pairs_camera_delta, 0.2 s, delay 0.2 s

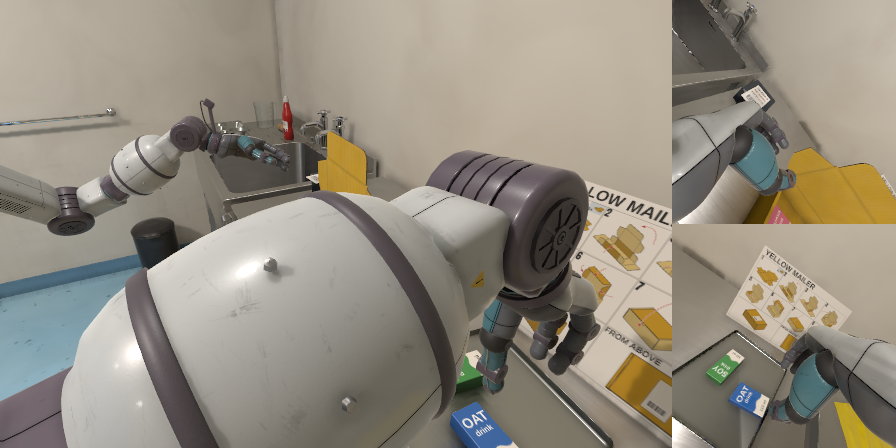R 210 157 424, 1 89 46, 90 -21 38, 62, tips 21 17 153, 30 99 155, 5 100 154. L -161 -174 1035, 80 46 -38, -47 9 -88, 40, tips 21 -28 153, 30 -88 154, 5 -88 155. Base. Camera 523, -2 -89 -46

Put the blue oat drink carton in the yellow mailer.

R: position x=-6 y=+60 z=+49 rotation rx=+0.0 ry=+0.5 rz=+0.2 grip=+1 thumb thumb_x=+0 thumb_y=+0 thumb_z=+0 index index_x=+0 index_y=+0 index_z=+0 middle middle_x=+0 middle_y=+1 middle_z=+0 | L: position x=+0 y=+0 z=+0 grip=+1 thumb thumb_x=+0 thumb_y=+0 thumb_z=+0 | base forward=+0 left=+0 turn_left=+0.0
